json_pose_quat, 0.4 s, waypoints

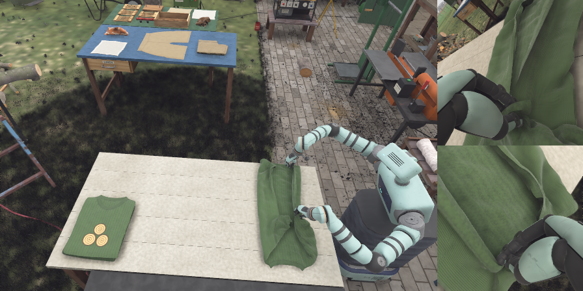R 645 -203 47, -41 -1 -91, 91 1 -41, 0, tips 11 47 98, 18 42 103, 7 50 107. L 664 170 84, 0 0 -100, -68 73 0, 0, tips 13 -38 103, 19 -48 105, 4 -44 104. Base. Camera 1108 909 1372, 1 -69 -73, -100 -6 4
{"right": {"position": [0.645, -0.203, 0.047], "rotation": [0.144, -0.688, -0.695, 0.150], "gripper": 0.000, "thumb": [0.011, 0.047, 0.098], "index": [0.018, 0.042, 0.103], "middle": [0.007, 0.050, 0.107]}, "left": {"position": [0.664, 0.170, 0.084], "rotation": [0.000, -0.366, 0.931, -0.001], "gripper": 0.000, "thumb": [0.013, -0.038, 0.103], "index": [0.019, -0.048, 0.105], "middle": [0.004, -0.044, 0.104]}, "base": [0.000, 0.000, 0.000]}

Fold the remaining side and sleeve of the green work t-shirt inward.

{"right": {"position": [0.630, -0.206, 0.057], "rotation": [0.124, -0.692, -0.698, 0.132], "thumb": [0.018, 0.068, 0.082], "index": [0.016, 0.023, 0.091], "middle": [0.004, 0.034, 0.097]}, "left": {"position": [0.622, 0.161, 0.087], "rotation": [-0.003, -0.332, 0.943, -0.001], "thumb": [0.018, -0.072, 0.080], "index": [0.015, -0.020, 0.089], "middle": [0.004, -0.032, 0.098]}}
